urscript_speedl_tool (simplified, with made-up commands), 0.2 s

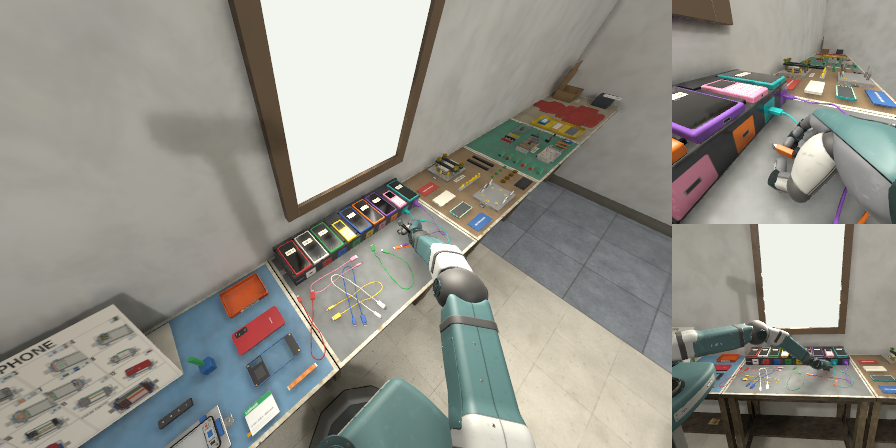R 309 819 661, -40 78 48, 76 -1 65, 9, tips 18 32 106, 16 69 112, 6 43 74. Base. Head 52 50. Camera 825, 0 77 64, 100 0 0

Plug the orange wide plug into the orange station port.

speedl(in_tool([0.022, 0.023, -0.034, 0.01, -0.02, 0.07]), a=5)
rq_move(233)
set_thumb([0.000, 0.000, 0.000])
set_index([0.007, -0.028, -0.013])
set_middle([0.000, 0.000, 0.000])
set_base([0.000, 0.000, 0.00])
set_head([0.00, 0.00])
